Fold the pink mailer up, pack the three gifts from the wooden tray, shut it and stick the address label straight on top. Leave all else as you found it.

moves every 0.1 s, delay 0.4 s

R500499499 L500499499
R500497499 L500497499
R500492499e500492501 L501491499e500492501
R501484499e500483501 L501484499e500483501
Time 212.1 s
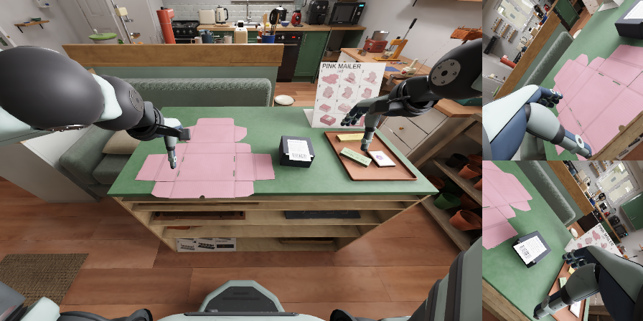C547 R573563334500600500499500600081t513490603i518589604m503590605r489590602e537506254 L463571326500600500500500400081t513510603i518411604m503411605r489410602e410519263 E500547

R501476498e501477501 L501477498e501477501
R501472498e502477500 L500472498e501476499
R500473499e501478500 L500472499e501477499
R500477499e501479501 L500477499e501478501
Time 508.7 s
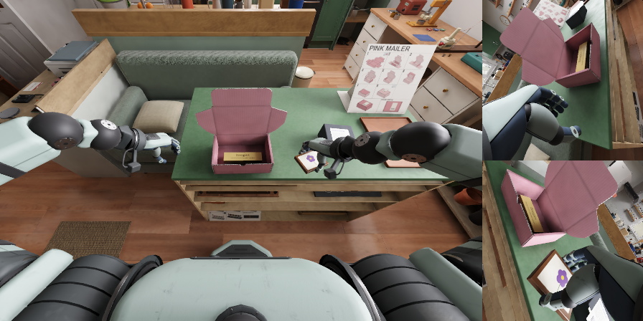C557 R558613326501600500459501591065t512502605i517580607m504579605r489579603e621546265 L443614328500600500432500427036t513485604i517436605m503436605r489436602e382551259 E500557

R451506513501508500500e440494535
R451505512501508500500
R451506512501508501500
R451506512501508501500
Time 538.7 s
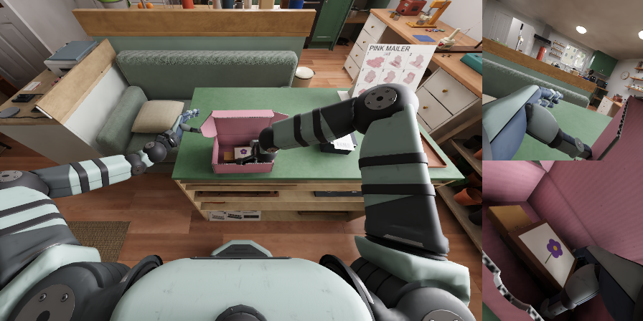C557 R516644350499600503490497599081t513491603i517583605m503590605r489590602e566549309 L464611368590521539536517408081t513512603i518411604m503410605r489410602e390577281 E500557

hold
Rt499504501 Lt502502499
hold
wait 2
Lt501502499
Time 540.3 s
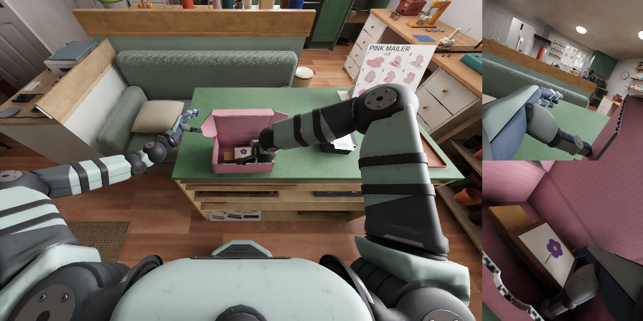C557 R516644350499600503490497599081t513491603i518583605m503590605r489590602e566549309 L464611368590521539536517408081t514510603i518411604m503410605r489410602e390577281 E500557

L529499519
L523500524t503500500
L515500526t504500500
L508500526t503499500e515505513
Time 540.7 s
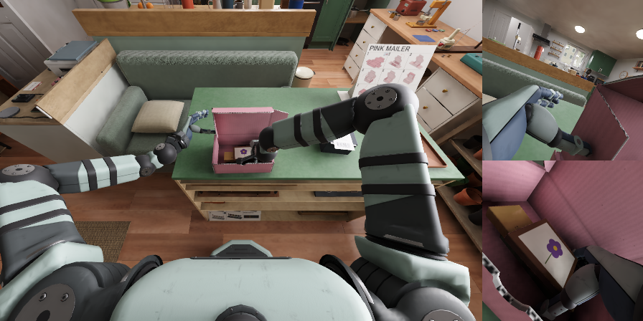C557 R516644350499600502490498599081t513492602i518583605m503590605r489590602e566549309 L475610366590521539536517408081t514510603i518411604m503410605r489410602e394577286 E500557

Rt501502501 L504500521t502497500
Rm501493503
Lt501496501
L500500501t501496501
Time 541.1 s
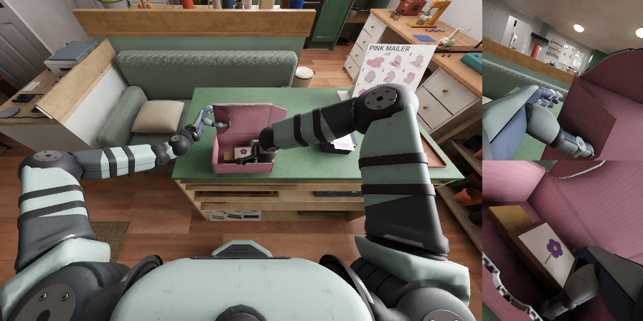C557 R516644350499600502490498599081t513492602i518583605m503590605r489590602e566549309 L484610375590521538536516408081t516512603i518411604m503410605r489410602e402577294 E500557

Lt501495501
hold
Rt500503500i499490502 Lt501495501
Lt501495501
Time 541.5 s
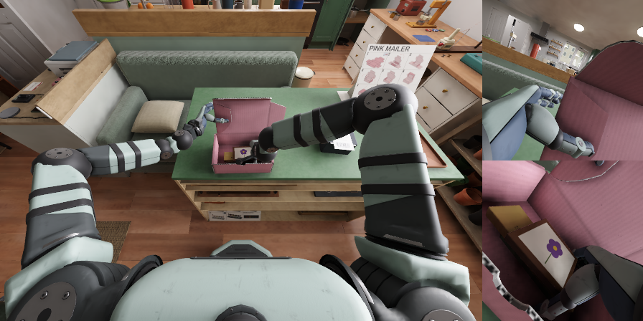C557 R516644350499600503490497599081t513490602i518583606m503590605r489590602e566549310 L484610380590521539536517408081t517511602i518411604m503410605r489410602e404578296 E500557

Lt500496501
Rt499503501 Lt499496501
Rt499502501m501493502 Lt498497500
hold
